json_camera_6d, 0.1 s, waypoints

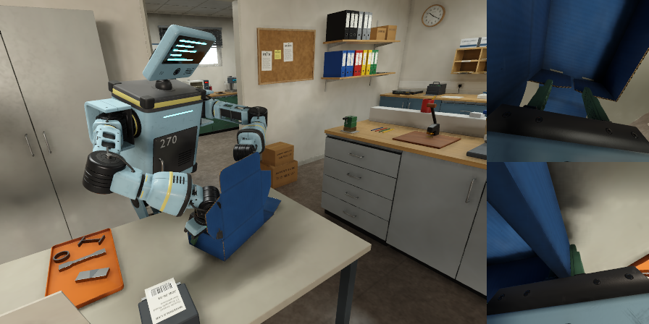R -172 281 916, -31 77 56, -57 32 -76, 9. L 19 161 1049, 7 94 33, -82 -13 55, 58. Base. Camera 607, -5 -93 -35
{"right": {"position": [-0.172, 0.281, 0.916], "rotation": [0.761, 0.554, -0.336, -0.567, 0.319, -0.759], "gripper": 0.009}, "left": {"position": [0.019, 0.161, 1.049], "rotation": [-0.564, 0.313, -0.764, -0.823, -0.131, 0.553], "gripper": 0.058}, "base": [0.000, 0.000, 0.000]}

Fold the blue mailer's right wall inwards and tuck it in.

{"right": {"position": [-0.180, 0.294, 0.925], "rotation": [0.683, 0.690, -0.238, -0.575, 0.308, -0.758], "gripper": 0.008}, "left": {"position": [0.017, 0.172, 1.056], "rotation": [-0.563, 0.316, -0.764, -0.825, -0.157, 0.543], "gripper": 0.059}, "base": [0.000, 0.000, 0.000]}
